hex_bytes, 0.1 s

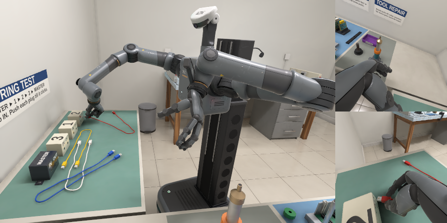R -439 472 1074, -57 82 2, 48 31 82, 0, tips 18 36 123, 24 58 125, 6 45 63, -14 43 56. L 23 256 523, -76 62 -18, -51 -40 76, 96, tips 17 13 122, 29 -106 123, 6 -107 125, -18 -107 121. Base. Camera 506, 2 36 93, 100 -5 0

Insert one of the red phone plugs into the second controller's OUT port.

7FA80C7FE80C7EB764FF9800800800800800800800800800800800800800800800800800800000800800800800800800800800800800800800800800800
